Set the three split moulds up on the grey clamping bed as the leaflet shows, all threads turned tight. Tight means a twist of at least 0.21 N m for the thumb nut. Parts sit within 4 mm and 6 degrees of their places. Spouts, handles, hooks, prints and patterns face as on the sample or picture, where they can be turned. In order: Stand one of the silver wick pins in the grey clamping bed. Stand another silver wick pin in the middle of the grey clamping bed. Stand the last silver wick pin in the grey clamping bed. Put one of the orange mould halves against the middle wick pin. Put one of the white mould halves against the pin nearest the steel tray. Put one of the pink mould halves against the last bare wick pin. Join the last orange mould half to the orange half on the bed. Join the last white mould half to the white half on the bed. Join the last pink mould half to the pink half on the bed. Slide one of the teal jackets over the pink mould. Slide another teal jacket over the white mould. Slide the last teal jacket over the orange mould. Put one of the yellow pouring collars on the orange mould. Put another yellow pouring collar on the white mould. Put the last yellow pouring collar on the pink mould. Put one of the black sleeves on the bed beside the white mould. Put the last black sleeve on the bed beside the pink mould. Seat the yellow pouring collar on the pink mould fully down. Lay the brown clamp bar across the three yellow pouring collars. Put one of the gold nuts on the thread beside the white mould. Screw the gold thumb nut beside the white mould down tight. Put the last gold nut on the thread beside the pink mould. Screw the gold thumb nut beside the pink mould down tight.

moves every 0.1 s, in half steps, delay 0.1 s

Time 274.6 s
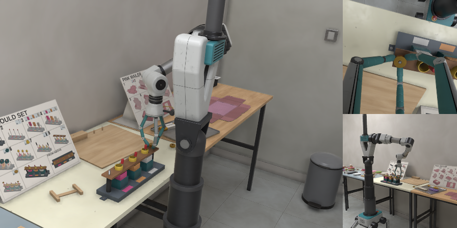C520 R495699675500600500427500432024t500482698i517509699m485509699e558582719

hold
R501494496t500503499i494497498m505497498
R501494496500496500500t500499500i500500501m501500500
R501494496500480500500i501501500m499500500
R501494496500456500500t500499500i501501500m499501500
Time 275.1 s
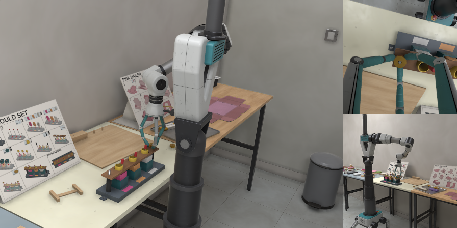C520 R495699675500600500428500431026t500480699i518509699m484509699e558582719

R501496496502428500500t500498500i502501499m498501500e498494500
R500498498502406500500t500497500i503501500m498502500
R500498498500388500500
R502498499500376498500i502501500m497502500
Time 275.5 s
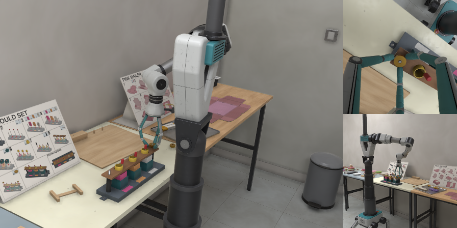C520 R495699675499600500464500407032t500478699i520511699m482511699e558581720

R502498499500368500500t500499500i501501500
R501498496500366500500t500499501i501501500m498501500
R501498496500366500500t500498501e501488502
R501498496500366500500m499500500
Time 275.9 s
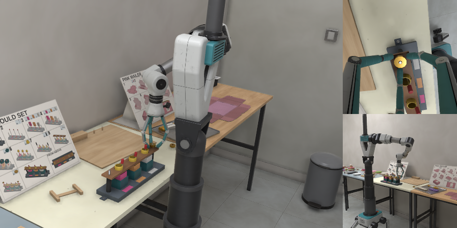C520 R496699675500600500539500408036t500476699i521512699m479512699e558581720

R500498498500366500500
R501498496500366500500i500501500
R501498496500366500500
R501498496500366502500
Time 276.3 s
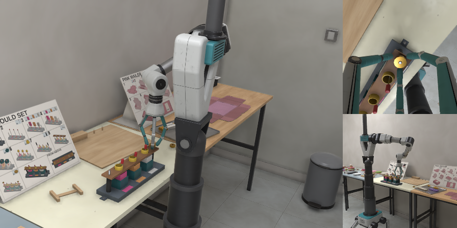C520 R495699675500600500593500463037t500475700i521512699m478512699e557580720

R500498498500366502500
R502498499500366500500e503488503
R502496499500364500500
R501496496500364500500
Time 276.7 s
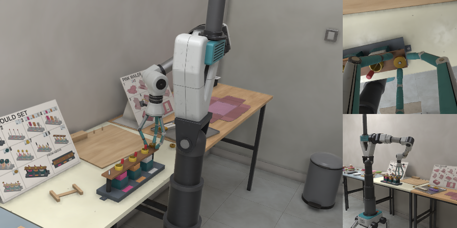C520 R496699675500600500591500541037t500475700i521513699m478512699e557580720

R501498496500366500500
R501498496500366500500
R500498498500366500500
R500498498500366500500
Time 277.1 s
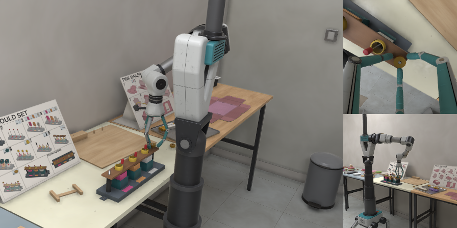C520 R496699675500600500534500594037t500475700i521513699m478512699e556579720

R500498498500366500500e502494500
R501498496500366500500
R501498496500366500500
R501498496500366500500e501490502
